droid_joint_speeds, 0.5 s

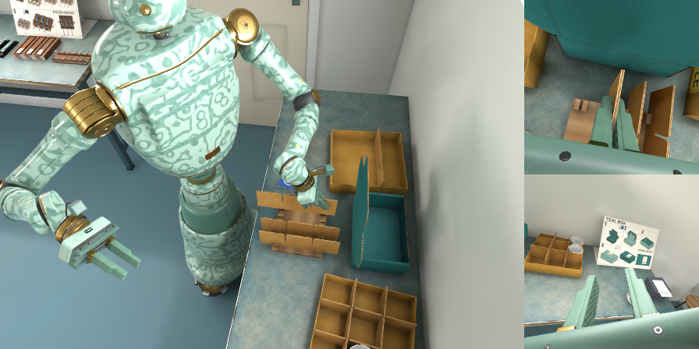R joints -29 53 49 138 -123 54 -44, 409 -389 435, 92 27 -29, 39 -76 52, 33. L joints 44 22 -62 98 56 -125 -44, 493 155 143, 44 31 -84, 59 -80 2, 3. Torso joints 435. Base. Camera 832 -346 1123, -47 36 -81, 68 73 -6

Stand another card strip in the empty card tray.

[0.48, 0.87, -1.05, -0.32, 0.84, -0.70, -0.96, 0.70, -0.37, 0.46, 0.57, 0.69, 0.74, -0.64, 0.70, 1.00, 0.000, 0.000, 0.000, 0.000]
